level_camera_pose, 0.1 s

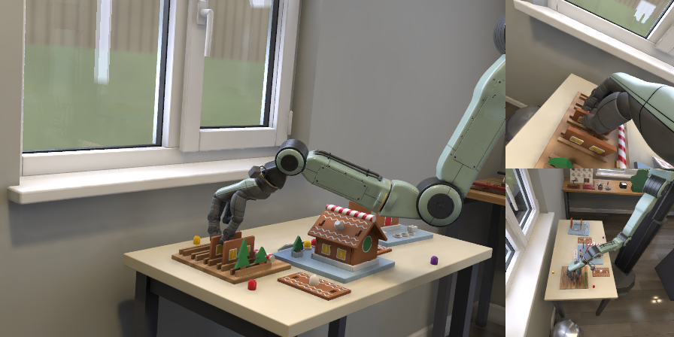R -43 425 1510, -21 96 -16, -72 -5 69, 4, tips 20 42 149, 31 66 150, 8 66 150, -13 49 79. Base. Camera 501, 1 17 99, 100 -8 0
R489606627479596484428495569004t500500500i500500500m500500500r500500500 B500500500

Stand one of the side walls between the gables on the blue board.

R489606627479596484428495569000t501517495i499492498m500494498r500500496
